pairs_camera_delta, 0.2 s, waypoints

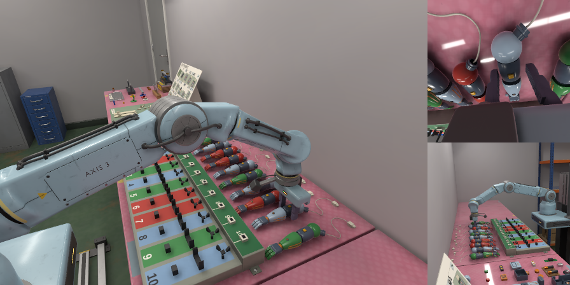R 207 186 733, 3 90 44, 40 39 -83, 43. Base. Camera 492, -3 -90 -44

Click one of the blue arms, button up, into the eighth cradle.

position x=+1 y=+9 z=+3 rotation rx=+0.0 ry=+0.0 rz=+0.0
